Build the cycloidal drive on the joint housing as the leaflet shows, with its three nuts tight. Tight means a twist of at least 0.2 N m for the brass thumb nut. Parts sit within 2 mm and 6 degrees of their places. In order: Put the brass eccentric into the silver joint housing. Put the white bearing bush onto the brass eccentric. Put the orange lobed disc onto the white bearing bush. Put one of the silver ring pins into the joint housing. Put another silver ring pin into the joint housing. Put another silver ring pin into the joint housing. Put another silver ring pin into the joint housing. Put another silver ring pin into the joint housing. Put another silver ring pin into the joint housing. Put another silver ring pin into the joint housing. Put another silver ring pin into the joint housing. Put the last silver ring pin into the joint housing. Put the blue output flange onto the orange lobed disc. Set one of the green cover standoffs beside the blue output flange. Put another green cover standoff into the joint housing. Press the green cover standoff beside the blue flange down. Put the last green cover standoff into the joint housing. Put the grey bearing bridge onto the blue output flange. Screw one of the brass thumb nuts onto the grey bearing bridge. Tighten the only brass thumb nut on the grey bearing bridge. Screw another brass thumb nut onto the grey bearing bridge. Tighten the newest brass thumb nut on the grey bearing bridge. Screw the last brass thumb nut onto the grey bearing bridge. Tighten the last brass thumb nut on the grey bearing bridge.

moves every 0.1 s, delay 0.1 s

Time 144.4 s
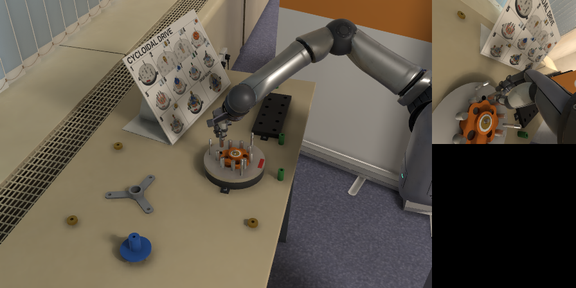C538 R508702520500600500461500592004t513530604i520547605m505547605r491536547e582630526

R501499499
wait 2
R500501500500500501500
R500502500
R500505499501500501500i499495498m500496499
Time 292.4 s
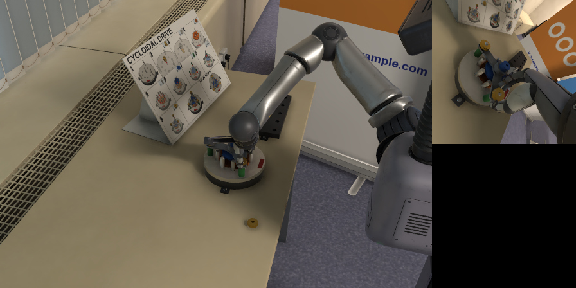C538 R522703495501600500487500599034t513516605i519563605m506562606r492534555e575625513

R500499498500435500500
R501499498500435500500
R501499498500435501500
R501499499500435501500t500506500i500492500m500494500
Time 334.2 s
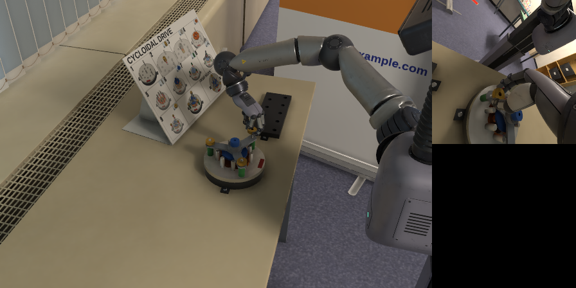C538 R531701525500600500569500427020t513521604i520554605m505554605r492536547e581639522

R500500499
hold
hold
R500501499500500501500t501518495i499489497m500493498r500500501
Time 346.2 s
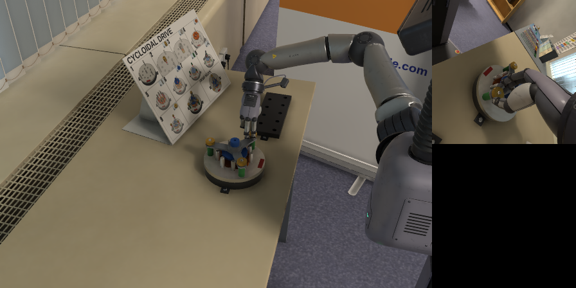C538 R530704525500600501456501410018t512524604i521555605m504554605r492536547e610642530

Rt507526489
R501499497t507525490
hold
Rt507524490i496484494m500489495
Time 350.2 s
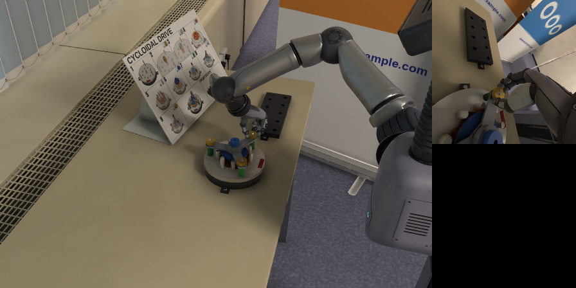C538 R531704525500600499597501526018t511524604i521555605m505554605r492534549e576633518

R501499499500561500500t505528488m500487494
R501499499500561500500t505527488
R501499499500561500500t504526489i498486495m499488495r500501499
R501499499500561500500
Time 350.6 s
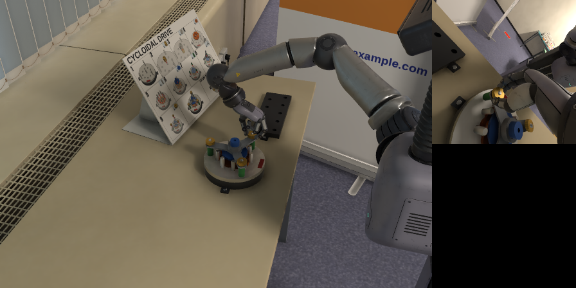C538 R531704525499600500588500452018t512523604i520555605m506554605r492535548e578637520

R501499499500561500500t504526490i498487496
R501499499500561500500r500501499
R502499499500561500500
R502499499500561500500
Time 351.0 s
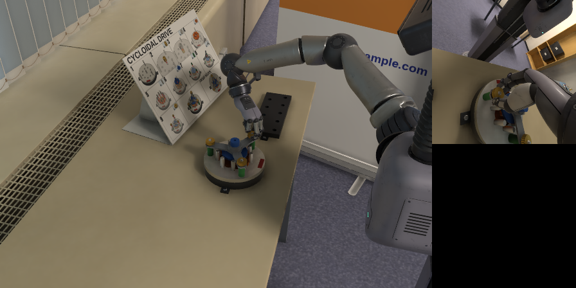C538 R530704525500600500530501405018t512524604i521555605m505554605r492536547e590639526

R502499499500561501500t505524491
R502499499500561501500i497488496m500489495e561515512
R502499498500558501500
R501499498500540501500t505523491
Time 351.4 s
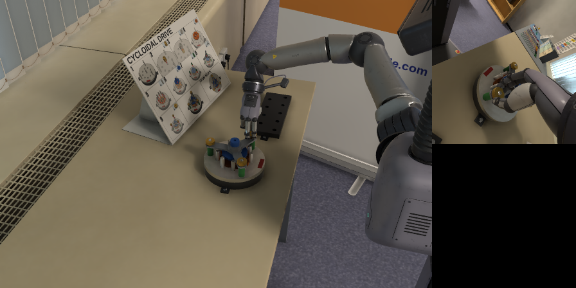C538 R531704525500600501456501410018t512524604i521555605m505555605r492536546e610643530

Rt506523491i497487496m500487495
Rt506525490i497486495
hold
hold
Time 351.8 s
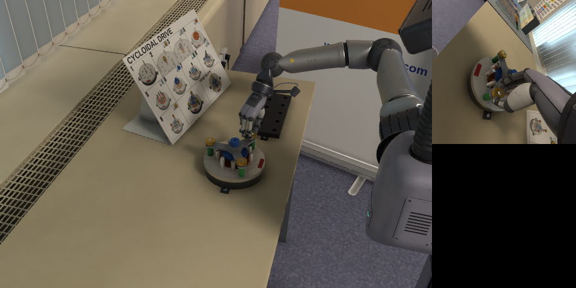C538 R531704525500600500434500425018t513524604i520555605m505554605r492536546e615645530

R501499497500497500500t503520493i498489496m500490496
R501499497501490500500t501507498i499496499m500497499
R502499498501472500500t500499500i500501500m500501500
R501499498501452500500t500498500i500502500m500502500
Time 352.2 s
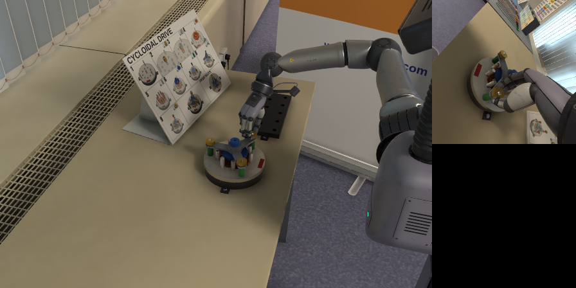C538 R531704525500600500439500421020t513523604i520556605m505555605r492536546e611643530

R501500498500439500500t500497500i500503500m500503500
R500500497500434501500t500496500i500504500m500503500
R500500497500434501500t500494500i500506500m500505499r500499504
R499499498500434500500i500503500r500497505
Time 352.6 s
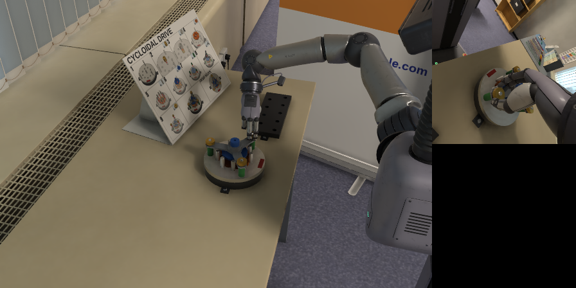C538 R531704525499600500507501400027t513520604i520560606m505559606r492536546e591639527

R500499498500435499500m500503500r500498506
R500499498500435499500r500499505
R500499498500435500500r500500504
R500499499500435500500
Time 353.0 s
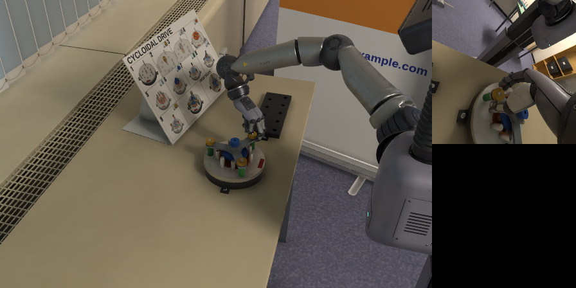C538 R531704525499600500577500437034t513516604i520563605m505563605r492534553e578638521

R500499499500435500500
R500498499500435500500r500500501
R500498499500435500500
R501499499501435500500
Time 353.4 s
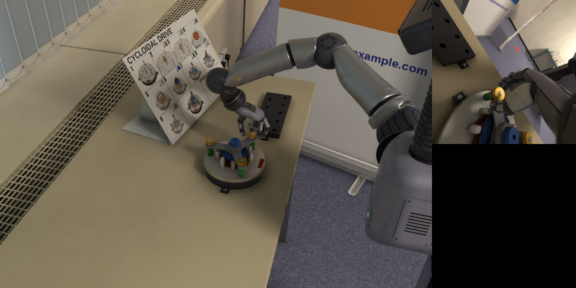C538 R531704525500600499599501512035t513516604i520563605m505563605r492534555e577634518

R501499499501435500500
R501499499500435500500
R500499498500435500500
R500499499500436500500t500504501i500495500m500496500
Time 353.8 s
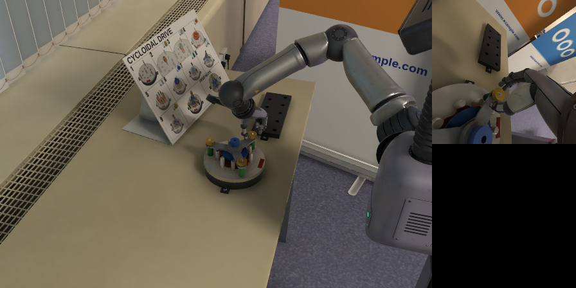C538 R531704525500600499559501581035t513516604i520563605m505563605r492534556e586630521

R500499499500436500500t500511501m500489500
R500499498500438500500i500494500m500492500
R500499498501452500500t499506500i500494500
R500500498501474500500t499499499i500494500
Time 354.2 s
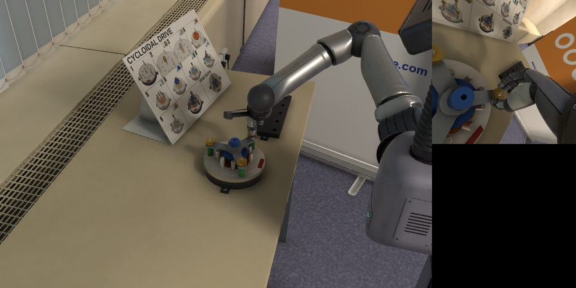C538 R531704525501600499479501598022t514522606i520557606m505556606r492534556e602633527

R500500499501507500500t500514495i499494498m500493497r500500499
R499500499500536500500t501524492i498491497m500489495r500500497
R499500498500554500500t502525491i498491496m500489495
R500499499500560500500t503527490i498489496m499488495e453494484
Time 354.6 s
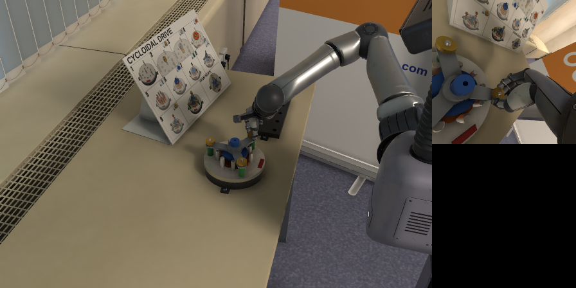C538 R531704525501600500498501600019t512523605i520555605m505555605r492534554e595630524

R500499499500561500500t504529488i498487496m499486494r500500498
R500499499500562500500t505532486i498486495m499484493r500500498
R500499499500562500500t505534485i498485495r500500498
R501499499500561500500t505533485r500500498
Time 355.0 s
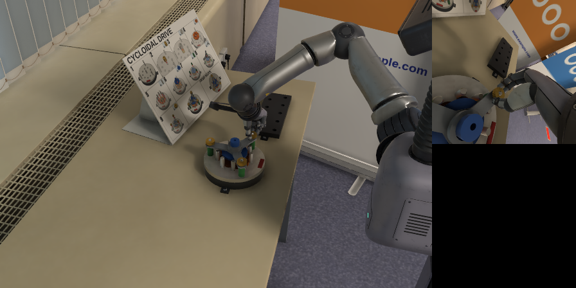C538 R531704525500600499567501574018t512524604i520555605m504554605r492534551e581631519

R501499499500561500500t505531486i498486495r500500498
R501499499500561500500t504529488i498487496m501486494r500500498
R501499499500561500500t504527489i498488496m501487495r500501498
R501499499500561500500t503526490i498489496m501488495
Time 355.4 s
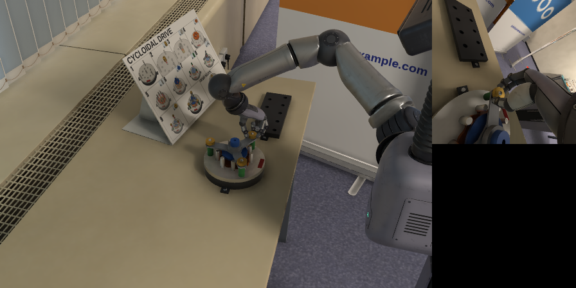C538 R531704525499600499600501507018t513524605i520555605m505554605r492534549e576635518

R501499499500561499500t503524491i498490497m500489495
R501499499500561500500t503523492r500501499
R502499499500561500500t502519494i498492498m499491497
R502499499500561500500t502520493i498491497m499490496
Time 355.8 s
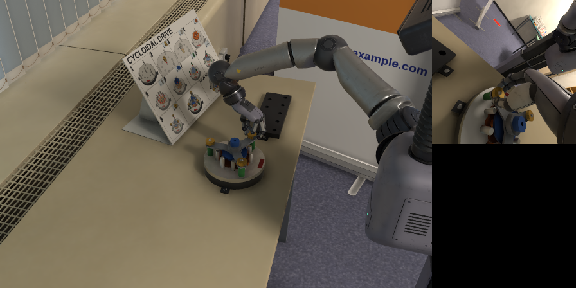C538 R530704525499600500577500436019t513524605i520556605m505554605r492535548e580639522

R501499499500561500500t503522492r500501499
R501499499500561500500t503523492i499490497
R501499498500561500500t503526490i499488497m500488495
R501499498500561500500t503528488i498487496m500486494
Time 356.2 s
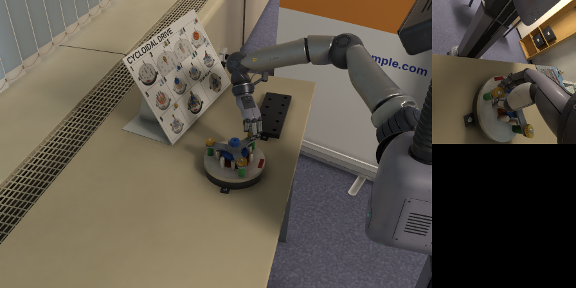C538 R531704525500600501512501401019t513524605i520556605m504554605r492536547e594640527

R502499498500561500500t504528488
R501499498500558501500t504527489
R500499497500540501500
hold
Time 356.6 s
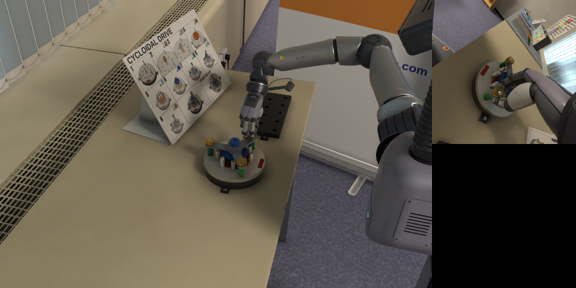C538 R531704525501600500442501418018t513524604i520556605m504554605r492536547e613644530

Rt504525490m501487494
hold
R500499498501500501500t503524491i499488496m501488495
Ri499489496
